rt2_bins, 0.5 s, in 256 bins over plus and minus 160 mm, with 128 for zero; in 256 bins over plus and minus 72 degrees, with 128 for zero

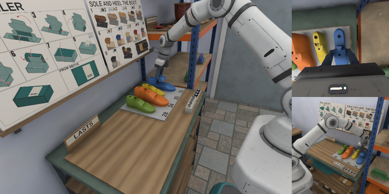R 734 -160 107, 23 6 -97, 24 -97 0, 46. Base. Camera 145 565 501, 61 -61 -51, -73 -68 -7

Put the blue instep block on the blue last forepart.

0 129 125 121 144 131 128 170 128 128 128
